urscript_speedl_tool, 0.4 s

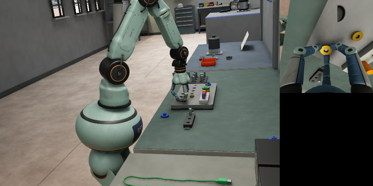R 171 545 1618, -1 100 -1, 97 1 -24, 28, tips 0 -22 146, 19 9 146, -19 12 146. Base. Camera 572, -3 29 96, 99 11 0

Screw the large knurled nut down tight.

speedl(in_tool([0.000, 0.000, 0.001, 0.01, 0.01, 2.06]), a=5)
rq_move(232)
set_thumb([0.000, 0.000, 0.000])
set_index([0.000, 0.000, 0.000])
set_middle([0.000, 0.000, 0.000])
set_base([0.000, 0.000, 0.000])
